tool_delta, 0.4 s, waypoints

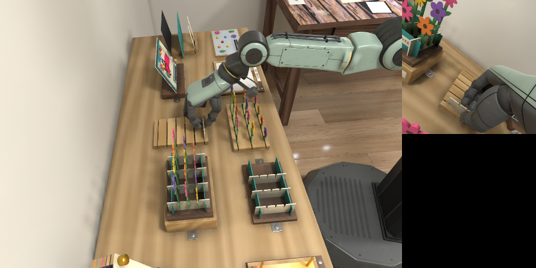R -28 612 584, -5 100 -1, -100 -5 -7, 11, tips 19 41 149, 31 71 150, 8 71 150, -13 48 80. Base. Camera 658, -4 75 66, 100 6 0

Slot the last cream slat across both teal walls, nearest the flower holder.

R500500504500500500489t500508500i500491500m500491500r500500499 B500500500
